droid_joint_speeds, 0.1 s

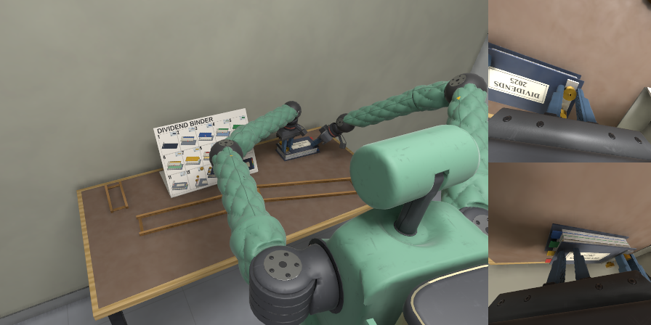R joints -64 143 30 88 145 -14 146, 956 -308 54, 48 39 -78, -63 77 0, 16. L joints 85 3 -92 56 86 -85 -112, 943 -153 57, 0 0 -100, -24 97 0, 23. Torso joints 579. Base. Camera -267 434 996, 75 -23 -61, -28 -96 2

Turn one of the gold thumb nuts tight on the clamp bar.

[0.00, 0.00, 0.00, 0.00, 0.00, 0.00, 0.00, 0.85, 0.00, 0.00, 0.00, 0.00, 0.00, -0.01, -0.04, 0.88, 0.001, 0.000, 0.000, 0.00]
